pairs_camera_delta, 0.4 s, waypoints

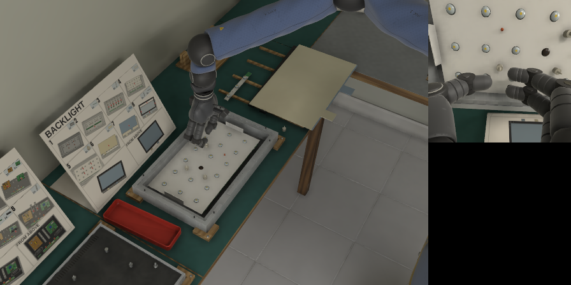R -31 -20 1708, 0 68 74, -54 62 -57, 21, tips 0 -23 158, 15 21 160, -15 21 160. Base. Camera 1304, 0 -68 -74

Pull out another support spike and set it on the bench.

position x=+0 y=+25 z=+29 rotation rx=-0.1 ry=-0.3 rz=-0.1 grip=-1 thumb thumb_x=+0 thumb_y=+0 thumb_z=+0 index index_x=+0 index_y=+0 index_z=+0 middle middle_x=+0 middle_y=+0 middle_z=+0 | base forward=+0 left=+0 turn_left=+0.0
